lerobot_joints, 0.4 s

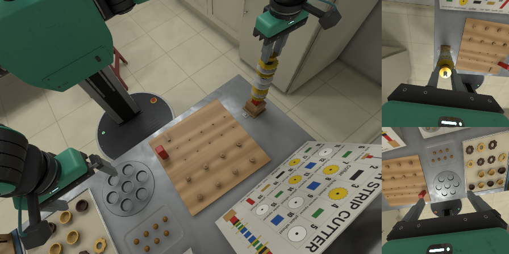R joints 106 27 -88 89 -75 99 -116, 603 -92 1047, 0 0 -100, 0 -100 0, 110. L joints 107 64 -88 90 98 -107 -157, 582 454 1045, 0 0 -100, -8 -100 0, 29. Torso joints 529. Camera 816 95 1457, -42 15 -90, 57 81 -13
{"right_j1.pos": 106.4, "right_j2.pos": 26.7, "right_j3.pos": -88.1, "right_j4.pos": 89.3, "right_j5.pos": -75.5, "right_j6.pos": 99.3, "right_j7.pos": -116.0, "right_grip.pos": 100, "left_j1.pos": 106.8, "left_j2.pos": 63.9, "left_j3.pos": -88.1, "left_j4.pos": 90.4, "left_j5.pos": 97.7, "left_j6.pos": -106.7, "left_j7.pos": -156.9, "left_grip.pos": 26, "t1.pos": 529.1}

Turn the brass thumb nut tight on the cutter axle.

{"right_j1.pos": 106.3, "right_j2.pos": 26.7, "right_j3.pos": -88.1, "right_j4.pos": 89.3, "right_j5.pos": -75.5, "right_j6.pos": 99.3, "right_j7.pos": -116.0, "right_grip.pos": 100, "left_j1.pos": 106.6, "left_j2.pos": 63.9, "left_j3.pos": -87.9, "left_j4.pos": 90.4, "left_j5.pos": 97.7, "left_j6.pos": -106.7, "left_j7.pos": -151.0, "left_grip.pos": 35, "t1.pos": 529.1}
